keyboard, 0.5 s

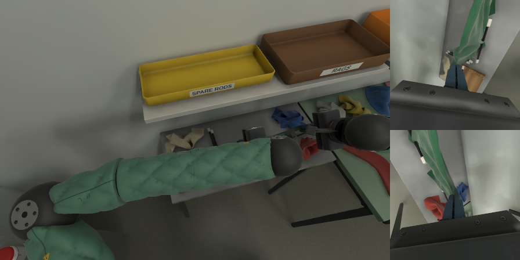R 359 538 333, -14 81 57, -19 -58 79, 2. L 144 538 278, -14 81 57, 19 59 -79, 2. Base. Camera 748, -2 85 52, 100 3 0

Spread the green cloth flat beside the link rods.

R> d4 r41 s10 i1 x2 L> d2 r41 s10 i2 x2
